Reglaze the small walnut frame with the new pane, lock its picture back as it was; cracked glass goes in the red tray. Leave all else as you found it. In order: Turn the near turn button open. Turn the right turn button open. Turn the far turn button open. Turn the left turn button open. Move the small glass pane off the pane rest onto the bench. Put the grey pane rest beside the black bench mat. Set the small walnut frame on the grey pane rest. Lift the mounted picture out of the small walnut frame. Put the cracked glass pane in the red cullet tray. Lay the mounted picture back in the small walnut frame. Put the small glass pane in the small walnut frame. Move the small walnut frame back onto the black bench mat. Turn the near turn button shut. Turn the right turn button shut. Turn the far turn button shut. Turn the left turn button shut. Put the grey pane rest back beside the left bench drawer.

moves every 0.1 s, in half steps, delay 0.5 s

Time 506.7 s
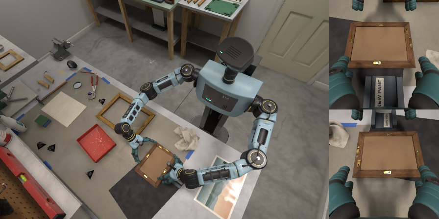C560 R455751319549579464441500419112t518422624i519578624m481578624r481422624e460715408 L490750293451580535559501581112t519578624i519422624m481422623r481578624e591703295

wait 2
R514496505502508500500t500511507i500488507m500489507r500511507 L502478502t500488507i500512507m500511507r500488507
R526494507504520500500 L506458500
R544494512508538498500t500505503i500495503m500495503r500505503 L520434497500498500500t500497501i500505503m500505503r500495503
R559492517512552497500t500509503i500486505m500486505r500514505 L540422492500494498500t500492503i500514505m500513505r500487505
R573490519512562495500t500502502i500497502m500497502r500503502 L575428481500490498500t500498502i500503502m500504502r500497502
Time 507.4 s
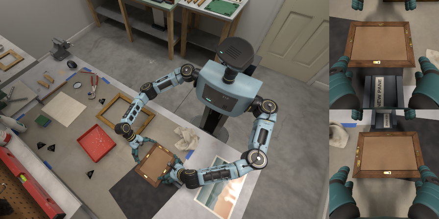C560 R455751319549579464441500419112t518422624i519578624m481578624r481422624e460715408 L491751293451580535559500581112t519578624i519422624m481422623r481578624e592703295

R581490520510568492500t500511504i500484505m500483505r500516505 L605446473500486498500t500487505i500519506m500519506r500481506e603470468
R583490520509570488500t500499500i500503500m500503500r500498500 L632466466500484496500t500501500i500497500m500498500r500502500
R585490520505572486500i500504499r500496499 L642476464500482496500
R583490520503572484500 L646480462500482496500i500492497
R583490520499572482500m500503498 L646480462500480496500
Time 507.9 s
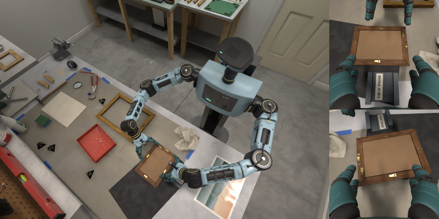C560 R462750320540581457423505437112t518435631i519563632m481563632r481436631e459716418 L495739292450580534556500583112t519565631i519437632m481436631r481564631e598698292

R581490520497570480500i500502499m500501499 L648480462500480496500r500502499
R579492519495566480500 L648480462500480496500
R567500515493556482500e504508510 L648482462500482496500e625490535
R552510512493542486500e504510506 L646482462500482496500
R532516507494526490500 L644482462500482496500
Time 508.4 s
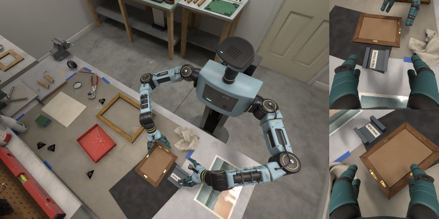C560 R478748324522581445403513481112t518435631i519565632m481566632r481435632e458715429 L522734284447581526546501589112t519566631i519435632m481435632r481565632e625695289

R516520505 L640482464500482496500
R506520502 L617484471500484496500
R500518502 L589488478500488498500
R492514496 L555492486
R485508487
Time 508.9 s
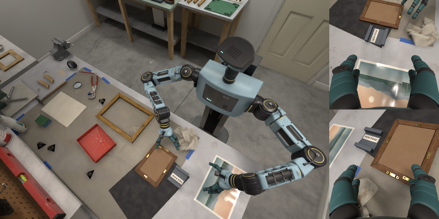C560 R490749326508577436404524516112t518434631i519566631m481566631r481434631e459717432 L551730276446582518533501594112t519566631i519434631m481434631r481566631e651693296

R483502483
R487500481
R491500484
R497500484
R501500484
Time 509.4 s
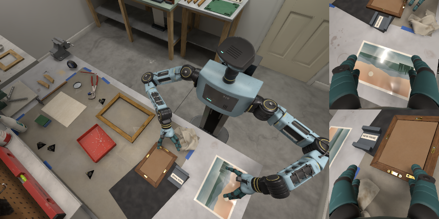C560 R490752325508576436405525518112t518434631i519566631m481566631r481434631e459718432 L567728272445582514525501597112t519566631i519434631m481434631r481566631e662693304

R505498484
R503498488
hold
R502490498
R496484498
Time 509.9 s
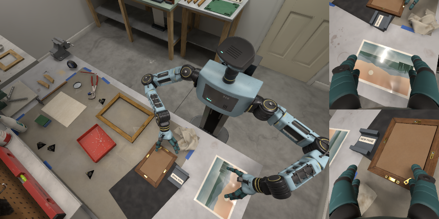C560 R488752322508576436405525518112t518434631i519566631m481566631r481434631e459719429 L568728272445583514525500597112t519566631i519434631m481434631r481566631e662693304

R465484486
R429490471
R400494460
R392496457
R419498468
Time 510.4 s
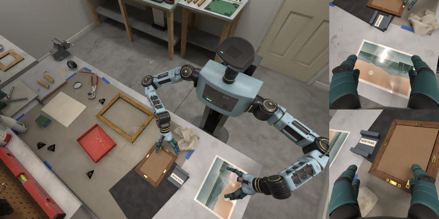C560 R488751320508576436405525518112t518434631i519566631m481567631r481434631e460720427 L568728271445583514525500597112t519566631i519434631m481434631r481566631e662693304

R455498484
R482506495
R498514500
R508514496
R518510493e503504488
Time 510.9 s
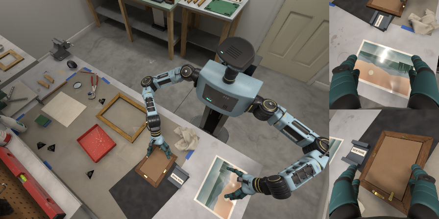C560 R472750313509577436405526518112t518434631i519566631m481566631r481434631e459719423 L568728271445583514525500597112t519566631i519434631m481434631r481566631e662693304

R521504489e501500484
R521500489
R517500487
R513498487
R507500484m500498501
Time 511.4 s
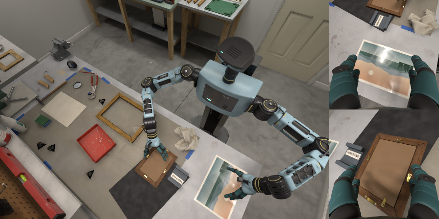C560 R471752311508576436405525518112t518434631i519566631m481566631r481434631e460720422 L568728271445583514525500597112t519566631i519434631m481434631r481566631e663693304

R503500484
R501500488m500497501
hold
hold
hold
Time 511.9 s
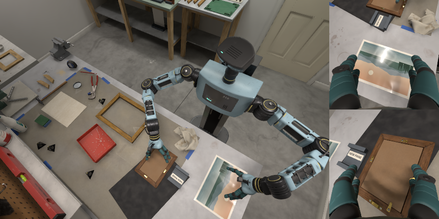C560 R474752308508576436405525518112t518434631i519566631m481567631r481434631e460720419 L568728271445583514525500597112t519566631i519434631m481434631r481566631e662694304

Rm500496502
Rm500495502
L500500502
hold
Rm500494502
hold
Rm500494502
Rm500494502
hold
Rm500493502
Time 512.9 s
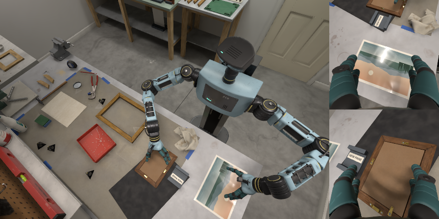C560 R474752307508577436405525518112t518434631i519566631m481567630r481434631e460720417 L568728272445583514525500597112t519566631i519434631m481434631r481566631e662694304

hold
R500500500 L500500500
R500492500
R500484494m500494503 L500500500502500500500
R492484462
R481490425m500501500
R472494397m500504499
R471498383m500505498
R469496379
R471496385
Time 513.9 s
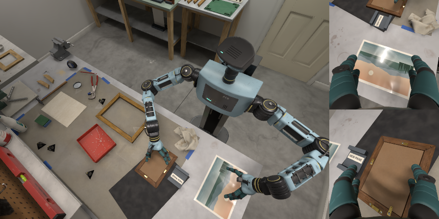C560 R473751306508576436405525518112t518434631i519566631m481562632r481434631e460720416 L567728271445582514525500597112t519566631i519434631m481434631r481566631e662694303

R480496417
R490498456
R497506486
R498514500
R503514512
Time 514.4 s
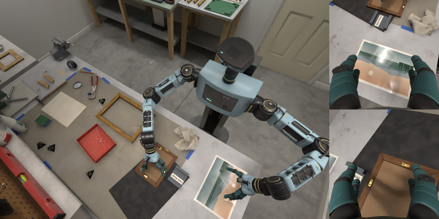C560 R468750285509577437405526517112t518434631i519566631m481566631r481434631e468718394 L567728271445582515525499597112t519566631i519434631m481434631r481566631e662694303

R509508520e489504518
R513502525
R513500523
R515500519 L500498504
R515500513
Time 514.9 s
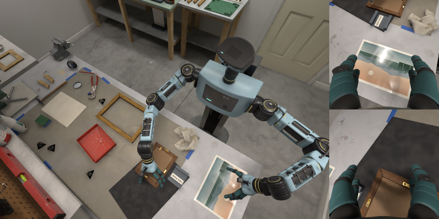C560 R466751277508576436405525518112t518434631i519566631m481566631r481434631e471718388 L568728271445582515525499597112t519566631i519434631m481434631r481566631e662694303

R518500509m500499500
R518500505
R514500503
R510498502m500498501
R504490502
